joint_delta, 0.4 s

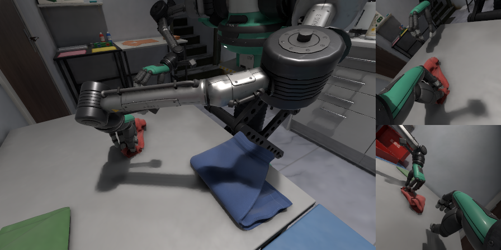R joints 88 63 -124 139 -29 -59 106, 422 -89 226, 54 22 -82, 76 31 58, 41, tips 14 19 124, 21 74 125, 4 74 125, -13 75 122, -27 77 110. L joints 72 32 -74 67 108 -74 -81, 530 101 162, 0 -1 -100, 28 96 -1, 0, tips 14 -38 125, 22 -52 126, 5 -51 126, -12 -47 122, -28 -49 109. Torso joints 246. Base. Camera 540 515 487, -34 -75 -57, -89 45 -5

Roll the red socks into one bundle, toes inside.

R500500500500500500500501t500500500i500500500m500501500r500500500l500500500 L494516500542493515530500t505466483i497520491m500509496r500500500l500499500
